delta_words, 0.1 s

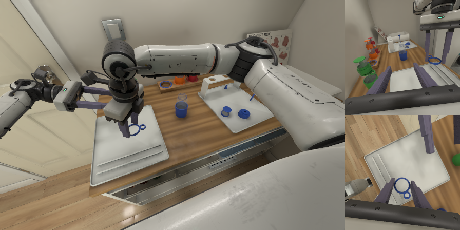R -157 356 250, -20 98 5, 26 0 97, 52. L -256 324 372, 93 31 19, 20 0 -98, 72. Base. Head -20 49. Camera 1341, 0 75 66, 100 0 0

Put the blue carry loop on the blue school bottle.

R right 44 up 18 away 41 tipaway 0 close 3 L right 0 B500500500
